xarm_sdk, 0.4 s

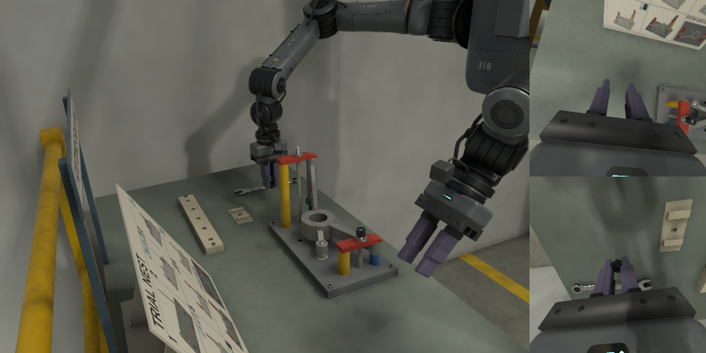R 495 -399 62, 1 0 -100, 100 8 1, 16. L 506 224 177, 61 -2 -79, 0 -100 2, 30. Camera 919 677 587, -32 -86 -40, -92 38 -6
right.set_servo_cartesian([495.0, -399.4, 61.5, 179.7, -0.1, 94.5])
right.set_gripper_position(146)
left.set_servo_cartesian([505.6, 224.4, 176.7, 178.6, -37.8, 0.7])
left.set_gripper_position(272)

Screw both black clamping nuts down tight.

right.set_servo_cartesian([494.9, -381.3, 149.2, 179.9, -0.2, 100.4])
right.set_gripper_position(10)
left.set_servo_cartesian([498.5, 190.8, 175.5, 178.8, -30.8, 24.9])
